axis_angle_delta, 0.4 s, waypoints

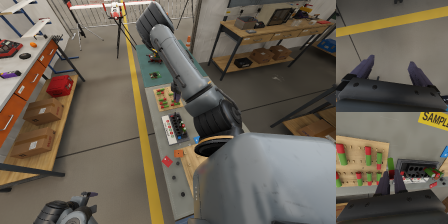R 148 -609 105, 2 26 -97, -64 75 19, 17. L 534 30 20, 0 0 -100, 0 100 0, 94. Base. Head -85 55. Camera 166 -72 717, 5 -57 -82, -100 -8 0

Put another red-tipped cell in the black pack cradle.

right position: -3.8 8.6 1.9; rotation: 0.49 -0.85 0.19 24.8; gripper: 0.0
left position: 0.0 0.0 0.0
base: 0.0 0.0 0.0
head: 0.1 0.0
